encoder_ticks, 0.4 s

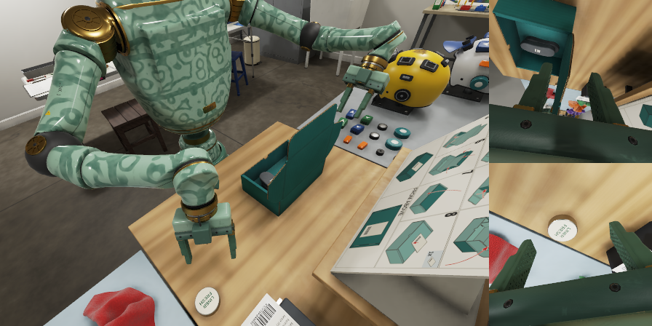R joints 56 46 -59 91 80 -105 112, 538 -339 107, 21 -20 -96, 66 76 -2, 88. L joints 64 36 -44 70 126 -109 -33, 567 213 213, -3 -60 -80, 100 -3 -1, 43. Torso joints 343. Base. Camera 769 -422 591, -53 49 -69, 72 69 -7
2686,2576,1374,3083,2956,852,3319,88,2772,2457,1549,2840,3486,807,1669,43,343,0,0,2048

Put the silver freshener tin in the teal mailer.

2681,2585,1388,3027,2908,894,3317,88,2772,2457,1549,2840,3486,807,1669,43,343,0,0,2048
